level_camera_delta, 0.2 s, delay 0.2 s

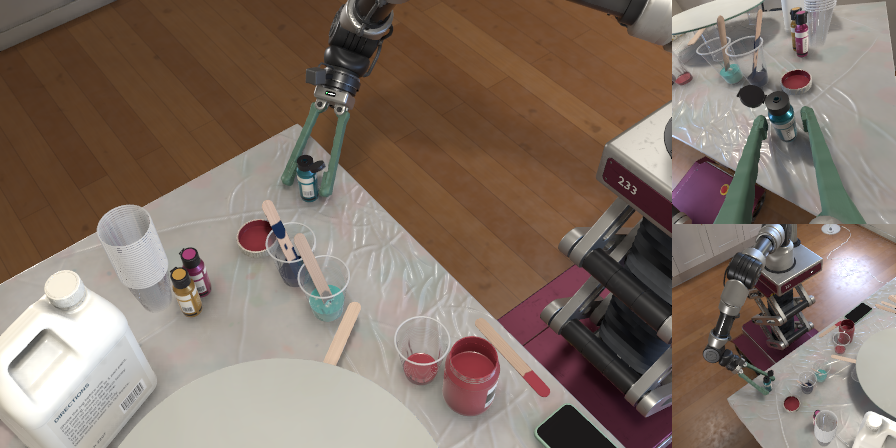R -106 964 845, -34 57 -75, -91 -1 41, 52. Camera 1003, -5 79 62, 100 6 0

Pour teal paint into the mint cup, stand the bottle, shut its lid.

R511480524505502498508
